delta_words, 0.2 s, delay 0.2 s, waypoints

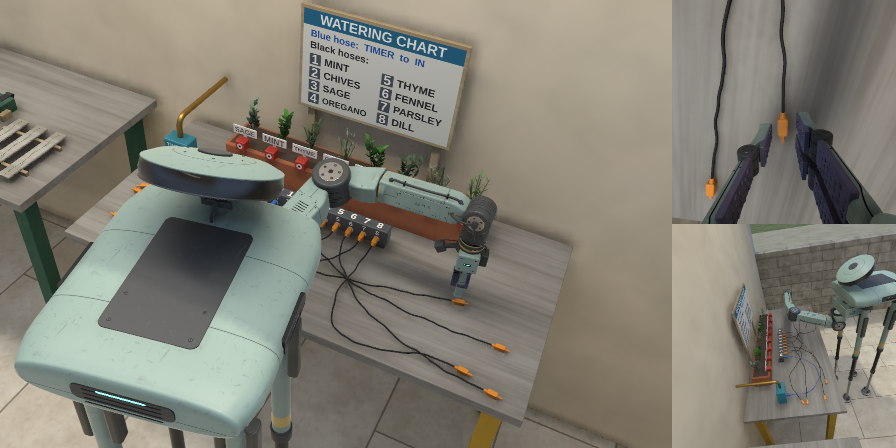R 397 1256 1158, 0 100 0, 23 0 97, 26. Base. Camera 1320, 4 67 74, 100 -6 0

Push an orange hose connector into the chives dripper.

R down 32 near 1 tipaway 0 B500500500
